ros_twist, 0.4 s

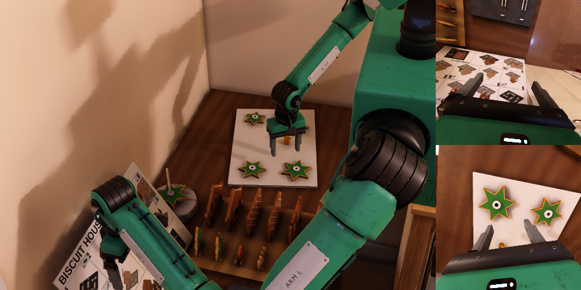R 395 -374 74, 1 1 -100, 84 55 1, 69. L 583 324 272, 0 0 -100, 0 100 0, 110. Base. Camera 60 1071 1329, 28 -72 -64, -95 -32 -6

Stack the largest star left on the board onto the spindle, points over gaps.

right_twist: {linear: {x: -0.046, y: -0.031, z: -0.019}, angular: {x: 0.00, y: 0.00, z: 0.05}}
right_gripper: {position: 0.069}
left_twist: {linear: {x: 0.000, y: 0.000, z: 0.000}, angular: {x: 0.00, y: 0.00, z: 0.00}}
left_gripper: {position: 0.110}
cmd_vel: {linear: {x: 0.000, y: 0.000}, angular: {z: 0.000}}
